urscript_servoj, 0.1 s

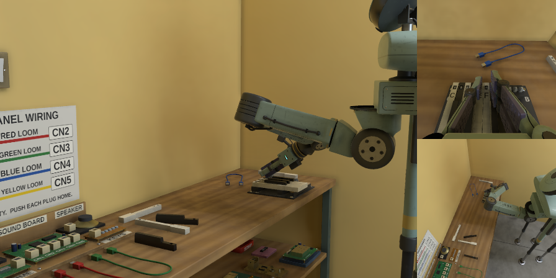R joints 7 105 103 124 135 95 -118, 578 -426 65, 78 -24 -58, -29 -96 1, 17. Torso joints 619. Base. Camera 315 1402 440, 25 -96 -14, -97 -26 0
servoj([0.1209, 1.8301, 1.8040, 2.1581, 2.3476, 1.6539, -2.0605])
rq_move(219)
set_torso([0.619])
set_base([0.000, 0.000, 0.0000])

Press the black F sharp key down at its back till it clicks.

servoj([0.1220, 1.8260, 1.8074, 2.1530, 2.3335, 1.6470, -2.0507])
rq_move(217)
